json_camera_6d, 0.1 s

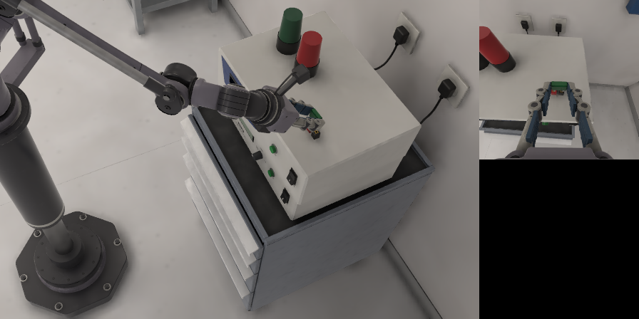R 142 -87 1106, 64 5 76, 49 74 -46, 30. Camera 1875, 5 -53 -85
{"arm": {"position": [0.142, -0.087, 1.106], "rotation": [0.585, -0.674, -0.451, 0.493, 0.737, -0.462], "gripper": 0.030}}

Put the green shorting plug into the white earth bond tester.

{"arm": {"position": [0.146, -0.089, 1.108], "rotation": [0.594, -0.656, -0.465, 0.480, 0.753, -0.449], "gripper": 0.000}}
